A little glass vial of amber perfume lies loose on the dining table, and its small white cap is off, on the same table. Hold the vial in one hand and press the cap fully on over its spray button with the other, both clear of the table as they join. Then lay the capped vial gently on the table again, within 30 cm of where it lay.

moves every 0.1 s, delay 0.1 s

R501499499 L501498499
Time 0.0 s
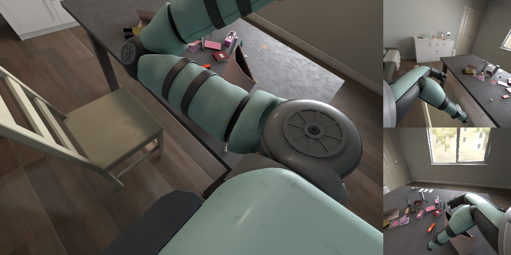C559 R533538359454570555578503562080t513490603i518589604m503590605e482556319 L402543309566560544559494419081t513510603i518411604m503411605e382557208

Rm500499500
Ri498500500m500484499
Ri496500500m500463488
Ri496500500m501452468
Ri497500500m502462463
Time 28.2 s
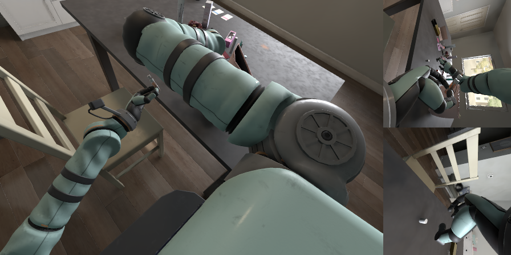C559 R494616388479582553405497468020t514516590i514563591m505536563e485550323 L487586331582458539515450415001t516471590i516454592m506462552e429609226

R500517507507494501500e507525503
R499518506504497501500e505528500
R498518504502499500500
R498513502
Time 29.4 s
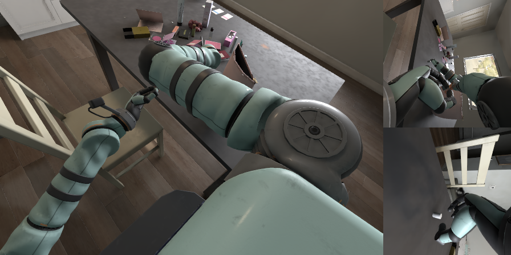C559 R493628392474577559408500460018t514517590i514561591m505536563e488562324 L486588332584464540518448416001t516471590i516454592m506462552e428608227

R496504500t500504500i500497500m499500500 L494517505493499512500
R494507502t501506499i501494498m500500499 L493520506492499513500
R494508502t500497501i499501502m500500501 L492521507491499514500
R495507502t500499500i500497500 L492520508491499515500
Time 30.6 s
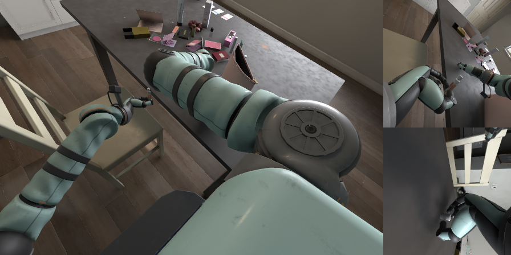C559 R489635395474577559408500460013t514522591i514558592m505536563e490566324 L478612340587520546548442434001t515471590i517454592m506462552e426600236

L500498499
hold
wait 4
L501499498
hold
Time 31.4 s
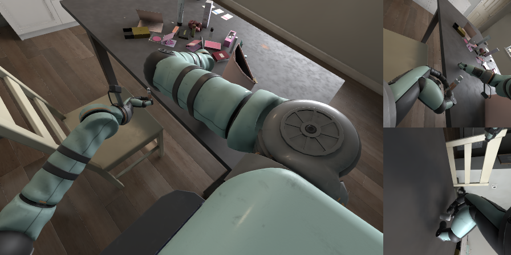C559 R489635395474577559408500460013t514521591i514558592m505536563e490566324 L478612341587520546548442434001t515471590i517454592m506462552e426600236

hold
hold
Rt501505500i501495500
hold
Ri501495500
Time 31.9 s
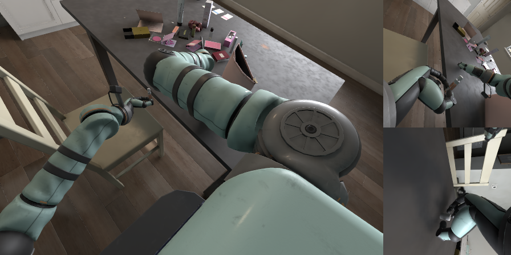C559 R489635395474577559408500460009t515524591i515555592m505536563e490566324 L478613341587520546548442434001t515471590i517454592m506462552e426600236

Ri500495500
Rt500501500i500495500
Rt500501500i501495500
Rt500502500i501495500
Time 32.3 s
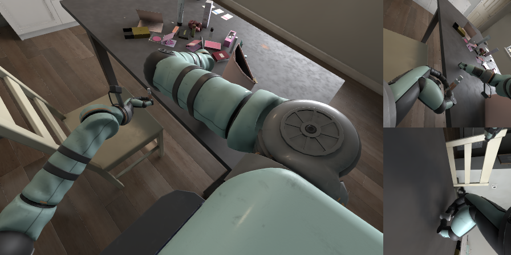C559 R489635395474577559408500460004t515526591i515550592m505536563e490566324 L478613341587520546548442434001t515471590i517454592m506462552e426600236

Rt500499499i500499499
Rt500502498i500498498m500500498
Rt500505497i500496497m500500497
hold
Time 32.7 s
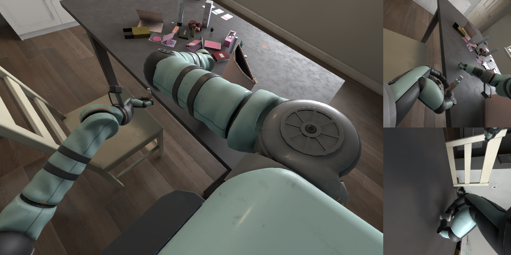C559 R489635395474577559408500460003t515526590i515548591m505536561e490566324 L478613341587520546548442434001t515471590i517454592m506462552e426600236

Rt501506498i501495498m500500497
Ri501494498m500500497
hold
Rt501506498m500500497
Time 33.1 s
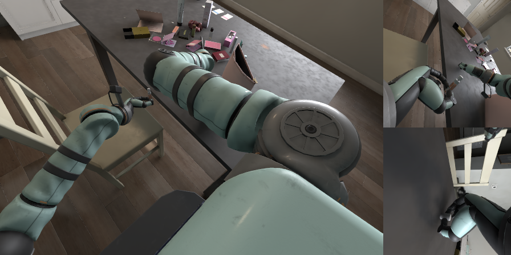C559 R489635395474577559408500460002t515527590i515548591m505537558e490566324 L478613341587520546548442434001t515471590i517454592m506462552e426600236

Rt500503499i500497499m500500499
Rt500500499i500500499m500500501
Rt500499500i500501500
Rt500498500i500502500
Rt500498500i500502500m500500501
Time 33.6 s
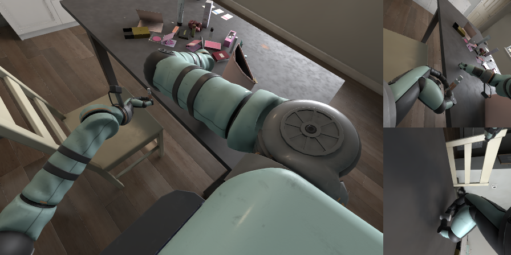C559 R489635395474577559408500460004t515526590i515549592m505536558e490566324 L478613341587520546548442434001t515471590i517454592m506462552e426600236

Rt500497500i500503499
Rt500497500
Rt500499500i499504500m500500502
Rt500501500m500500503 Lt503491496
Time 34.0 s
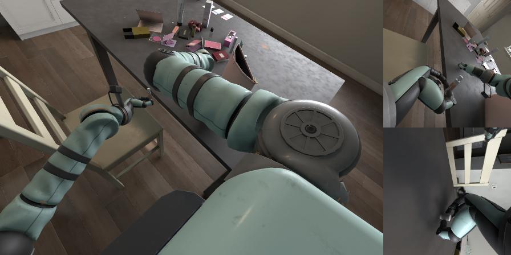C559 R489635395474577559408500460009t515523590i515552591m505536559e490566324 L478613341587520546548442434001t515471590i517454592m506462552e426600236

R501498498
Rm500500502
R500498498
Rt500502500i500497500m500500501
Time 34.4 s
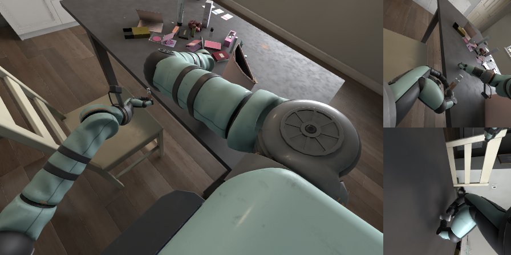C559 R489635395474577559408500460009t515524590i515554591m505536562e490566324 L478613341587520546548442434001t516472590i517454592m506462552e426600236

Rt500505500i501495500
hold
Ri501495500
Rt500497500i500499500
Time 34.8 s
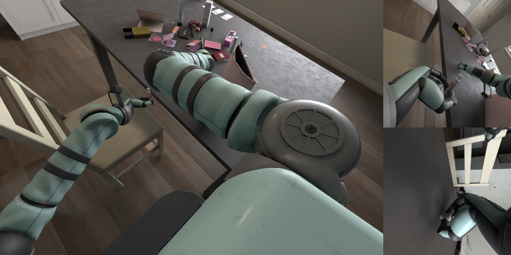C559 R489635395474577559408500460003t515528590i515551592m505536562e490566324 L478613341587520546548442434001t516472590i517454592m506462552e426600236

Rt500499499i500498499m500500499
Rt500503498i500496497m500500498
Rt501505498i501495497m500500497
Rm500500497
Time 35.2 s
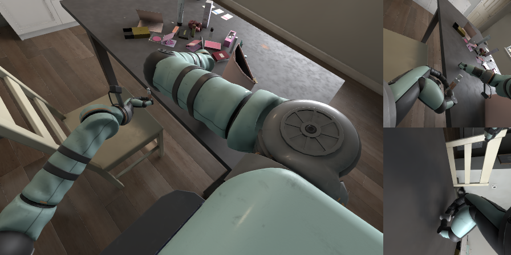C559 R489635395474577559408500460003t514527590i515549591m505536561e490566324 L478613341587520546548442434001t516472590i517454592m506462552e426600236

Rt501505498i501495498m500500497
Rm500500497
Rt500506498
Rm500500497
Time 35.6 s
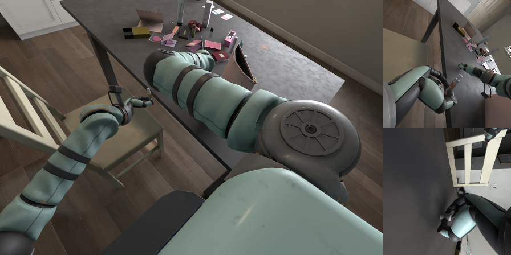C559 R489635395474577559408500460002t515527589i516548591m505536557e490566324 L478613341587520546548442434001t516472590i517454592m506462552e426600236

Rt501508497i501493497
Rt502514493i503487493
Rt503520488i504482487m500501499
Rm500501499
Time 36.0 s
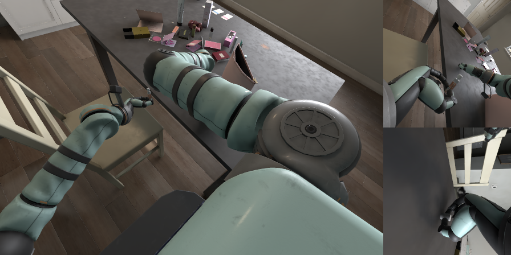C559 R489635395474577559408500460001t515528590i515548591m506536555e490566324 L478613341587520546548442434001t516472590i517454592m506462552e426600236

Rt503521487i504481486m500501498
hold
hold
R500495498 L500499500501500501500
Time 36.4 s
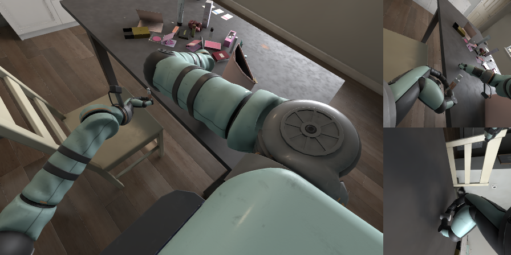C559 R489635395474577559408500460002t514528590i516548591m506538553e490566324 L478613341587520546548442434001t516472590i517454592m506462552e426600236

R500490498 L501499502502500501500
R499482497500499500500 L502497504503500501500
R498476494499499500500 L502495506504500501500
R496469489497498500500 L500493507504500501500
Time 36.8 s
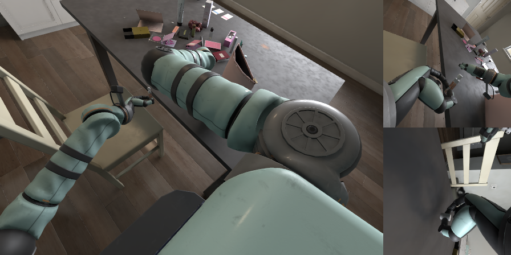C559 R489630394474577558409500459002t514528590i516548591m506538553e488562323 L479612342586520546549445432001t517472590i517454592m506462552e427599237

R493464484495495500500 L500491507503500501500
R490461478492493501500 L499490505502500501500
R488460474491493501500e490469493 L499490503
R487460471490492500500e491465492 L499493501
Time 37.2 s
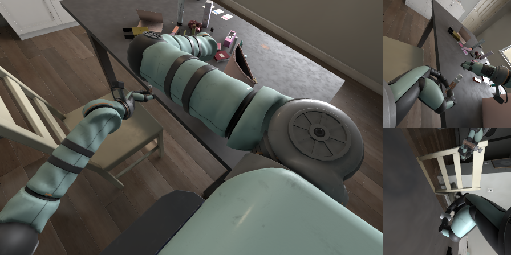C559 R485615386470581549412496453001t514529590i516547591m506538553e482550319 L479609346586519547549448430001t517472590i517454592m506462552e428597239

R486461469489491500500e493465492 L500495500
R485464467488491500500 L500496500
R484468465487490501500
R484473464487489501500
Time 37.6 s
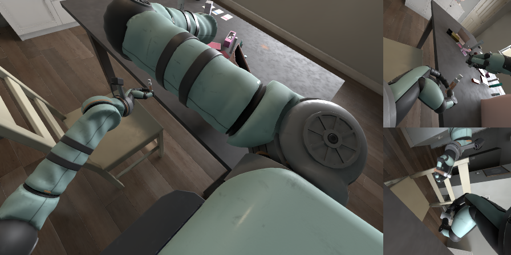C559 R478599372464588532418487444001t514529590i516547591m506538553e479534315 L478608347586519547549448430001t517472590i517454592m506462552e428596240

R485478465488490500500
R488486470490492500500
R492494476492494500500t505520487i504482488
R497502484
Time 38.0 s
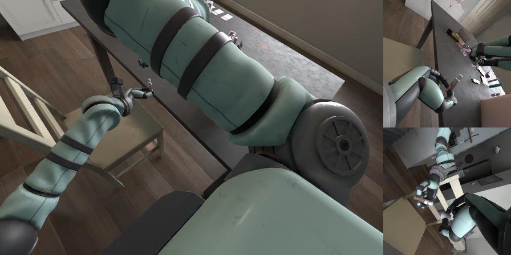C559 R473592358461591513426477437001t513529590i516547591m506538553e478525310 L478608347586519547549448430001t517472590i517454592m506462552e428596240

R500506490498498500500
R501505494
R501503496
hold
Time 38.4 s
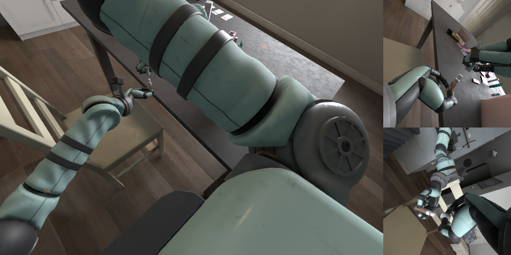C559 R472595354460591509428475436001t515529590i516547591m506538553e478526310 L478608347586519547549448430001t517472590i517454592m506462552e428596240

hold
hold
R501499498501500501500
R501501498503500501500
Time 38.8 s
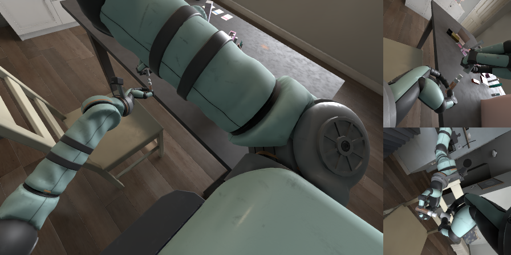C559 R472595354460591510428475435001t515529590i515547591m506538553e478526310 L478608347586519547549448430001t517472590i517454592m506462552e428596240

R501503498505499501500
R501504498505499501500
R500503497504500500500
R500501498503500500500
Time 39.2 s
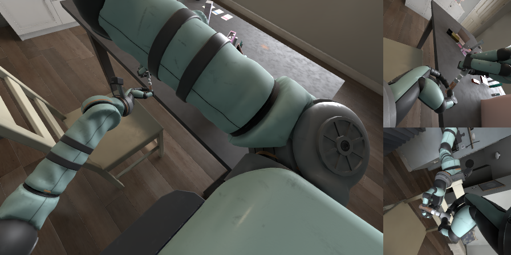C559 R473597354459590516428479433001t515529590i515547591m506538553e476527308 L478608347586519547549448430001t517472590i517454592m506462552e428596240

hold
R501499498501500500500
hold
R500498499
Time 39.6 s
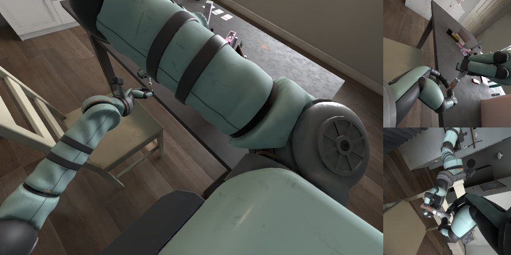C559 R473598353459589517429480433001t515529590i515547591m506538553e476527308 L478608347586519547549448430001t517472590i517454592m506462552e428596240

hold
hold
R500498498500500501500
R500498499500501502500
R501498499501502503500
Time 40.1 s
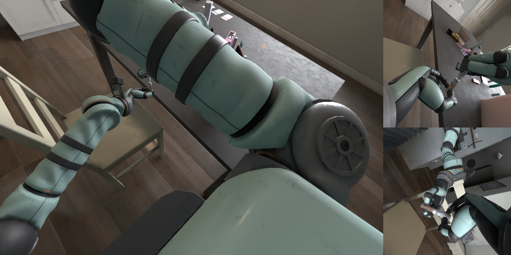C559 R473598353458589517429479433001t515529590i515547591m506538553e476527309 L478608347586519547549448430001t517472590i517454592m506462552e428596240

R501498499501502503500
R500499498500501502500
R500500498500501502500
R501500497
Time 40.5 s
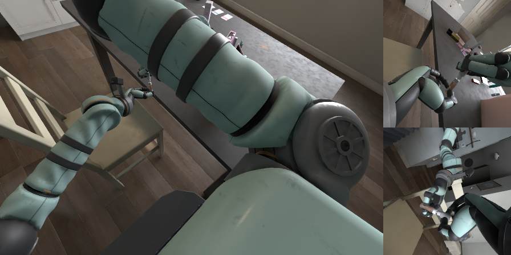C559 R473598354455587519428477435001t515529590i515547591m506538553e477527309 L478608347586519547549448430001t517472590i517454592m506462552e428596240

R501501497
R501501497
R501500497
hold
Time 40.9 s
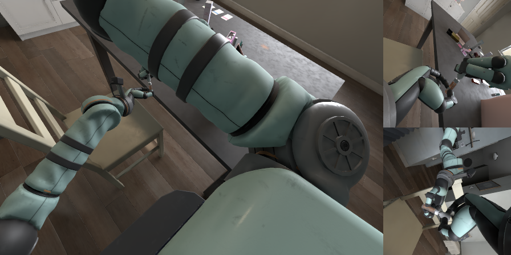C559 R473599353454587519428476435001t515529590i515547591m506538553e477527309 L478608347586519547549448430001t517472590i517454592m506462552e428596240

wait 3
R500499499
R500500498499500500500
R501500497
R501501497
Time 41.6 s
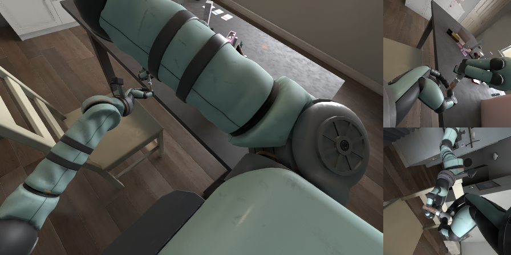C559 R473599353454587518428476435001t515529590i515547591m506538553e477528310 L478608347586519547549448430001t517472590i517454592m506462552e428596240

R501503496
R502504495
R502504495
R501504495 Lt501491496
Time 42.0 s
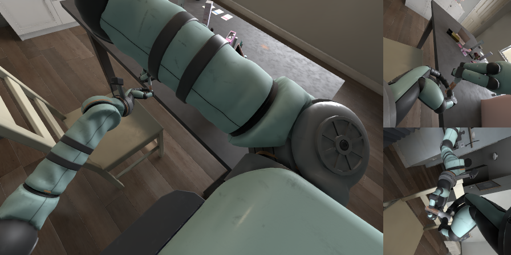C559 R474601351454587518428476435001t515529590i515547591m506538553e477529310 L478608347586519547549448430001t516472590i517454592m506462552e428596240

R501504495
R502504495 Lt502488494i501511493m500500501
R502504495 Lt503486493i502513492
L500496499t503484491i502514490
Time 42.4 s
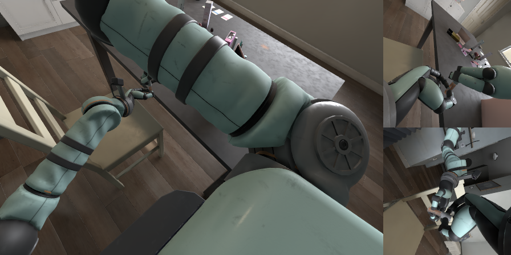C559 R474603350454587518428475435001t514529589i515547591m506538553e477529310 L478609347586519547549448430001t515471590i516454592m506462552e428597240

R501502497 Lt504482490i503516489
R501500498 Lt504481488i504518487
R500498499 Lt505480487i505518486
R500497500 Lt505479486i505520485
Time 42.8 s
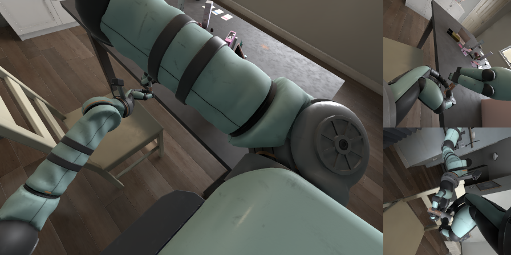C559 R474603350454587518428475435001t514529589i515547591m506538553e477529310 L478609347586519547549448430000t514471590i516454592m506462553e428597240

R500497500
hold
Lt504481488i504519487
Lt503484491i503515490m500500499
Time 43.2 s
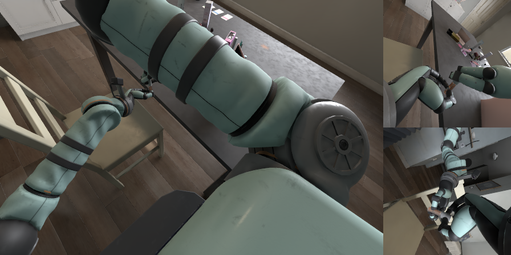C559 R474602351454587518428475435001t515529590i515547591m506538553e477529310 L478608347586519547549448430000t515471590i515454592m506462553e428597240

Lt503489494i502511493
Lt503489495i502511494
Lt502493497i501508496
Lt502493497i500507496
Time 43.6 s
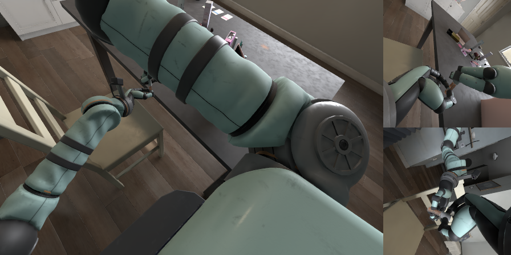C559 R474602351454587518428476435001t515529590i515547591m506538553e477529310 L478608347586519547549448430001t515471591i516454592m506462552e428597240

Lt502494497i501506497
R500499498 Lt502494497i501505497
Lt502495498m500500501
Lt501496498i500504497
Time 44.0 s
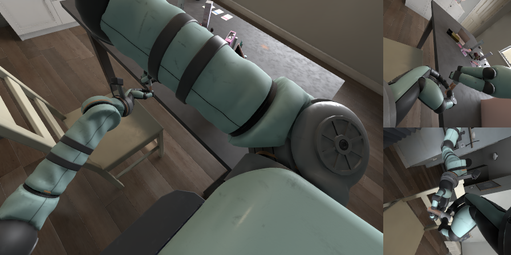C559 R474602351454587518428476435001t515529590i515547591m506538553e477529310 L478608347586519547549448430001t515472591i515454593m506462552e428597240

Lt501497499i501504498m500500502
Lt500497499i500503499m500501503
Lt500497499m500501504
Lt500498499
Lm500500503
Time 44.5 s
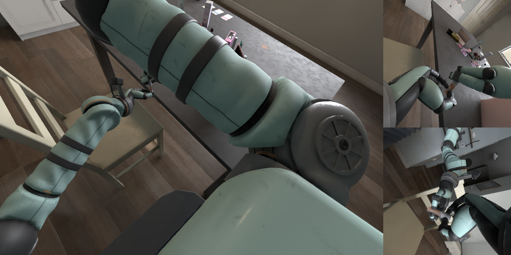C559 R474602351454587518428476435001t515529590i515547591m506538553e477529310 L478608347586519547549448430002t514473591i515453593m506463557e428597240

hold
Lm499500502
L501499498m499500502
L501500498
L501500497i501503498
L501500497m500500501
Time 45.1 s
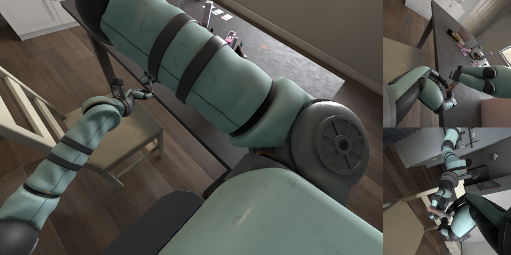C559 R474602351454587518428476435001t515529590i515547591m506538553e477529310 L478609346586519547549448430002t515473591i515453593m505463559e428597240

L501500498
Rt501520487 L501501497t500498500
hold
hold
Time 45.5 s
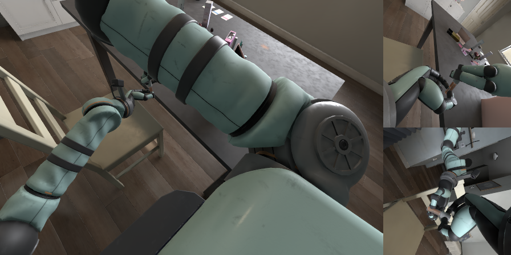C559 R474602351454587518428476435001t515529590i515547591m506538553e477529310 L479609346586519547549448430002t515473591i516454592m505463560e428597239

hold
Li500502499
hold
hold
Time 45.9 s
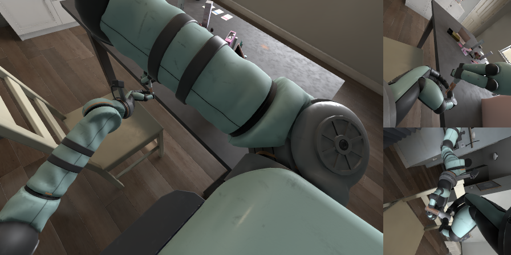C559 R474602351454587518428476435001t514529590i515547591m506538553e477529310 L479609346586519547549448430002t515473591i516453593m505463560e428597239

Lt500495498i500504498
Lt501491496i502508496m500500499
Lt501488494i502511494m500500497
L500499498i502511493
